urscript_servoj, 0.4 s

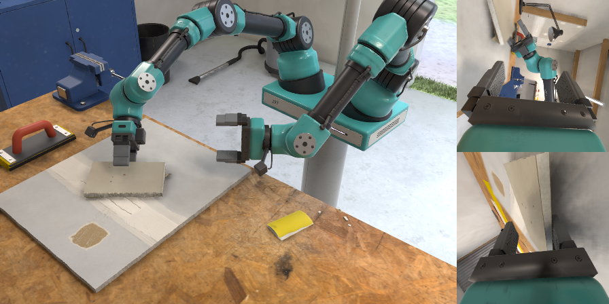R joints -12 66 46 20 33 36, 912 -24 51, 54 56 -63, -45 -45 -77, 60. L joints 8 42 94 109 54 -62, 731 145 127, 71 -71 1, -1 0 100, 94. Camera 1360 819 736, -57 -59 -58, -72 70 0
servoj([-0.2057, 1.1510, 0.8023, 0.3543, 0.5730, 0.6341]) # right
rq_move(93) # right
servoj([0.1406, 0.7254, 1.6439, 1.9106, 0.9371, -1.0871]) # left
rq_move(1) # left

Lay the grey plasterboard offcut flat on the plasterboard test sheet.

servoj([-0.2094, 1.1141, 0.8712, 0.2191, 0.5998, 0.7429]) # right
rq_move(92) # right
servoj([0.1407, 0.7255, 1.6435, 1.9098, 0.9373, -1.0864]) # left
